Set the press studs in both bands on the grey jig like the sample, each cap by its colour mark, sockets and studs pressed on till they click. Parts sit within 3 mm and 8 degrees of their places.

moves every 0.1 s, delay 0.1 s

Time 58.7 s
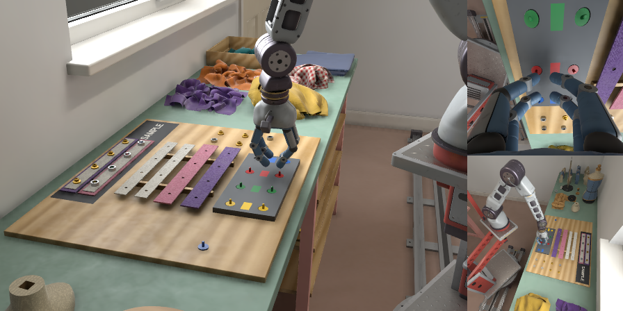C524 R520628530504599513404500528015t518485646i518515647m482515647r482485647e553478515

R476500452498500501500
R476500452497500501500
R476500453497500501500
R476500453497500501500
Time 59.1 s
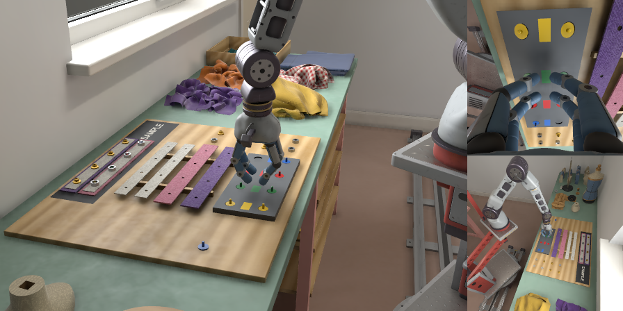C524 R509628509502599510404500528015t518485646i518515647m482515647r482485647e549480502

R476500452497500501500
R476501452497500500500
R475500453497500501500
R475500453
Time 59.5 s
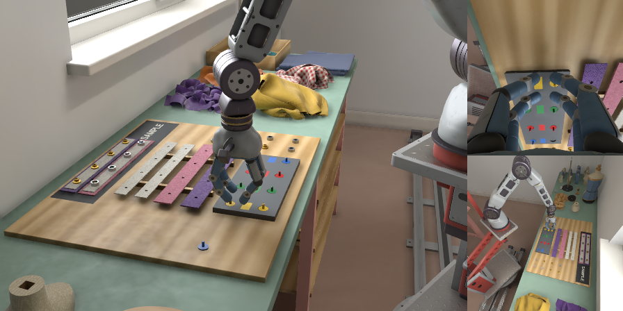C524 R500628490502600507404500528015t518485646i518515647m482515647r482485647e545483491

R477500454498500501500
R478501457497500501500
R482502464497500501500
R486503472497500501500
